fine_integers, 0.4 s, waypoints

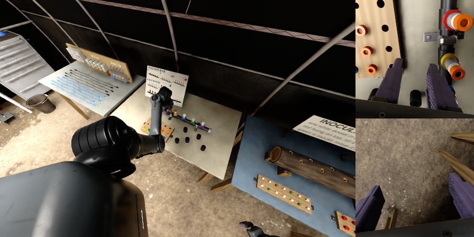R 469 -163 925, 0 0 -100, 0 100 0, 94. L 271 656 968, 0 0 -100, 86 51 0, 35. Base. Head 73 55. Camera 181 69 1719, 16 55 -82, 96 -29 0
46865,-16300,92538,1,-31411,3,9400,27141,65647,96759,15548,27286,77,3545,0,0,0,12816,9577

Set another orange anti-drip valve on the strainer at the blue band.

46857,-16306,92532,0,-31416,0,9400,16196,60841,88904,15577,27313,1,3545,-8,9,1,12814,9578
